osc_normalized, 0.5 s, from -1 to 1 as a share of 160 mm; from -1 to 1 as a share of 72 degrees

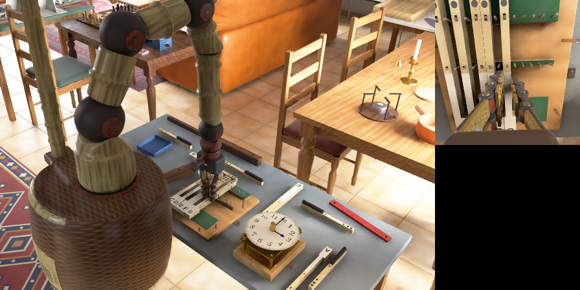R 417 15 55, 0 0 -100, 15 -99 0, 11. Base. Camera -385 -969 1095, 54 64 -54, 77 -64 2

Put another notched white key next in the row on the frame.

[0.000, 0.000, 0.000, 0.000, 0.000, 0.000, 0.60, 0.000, 0.000, 0.000]
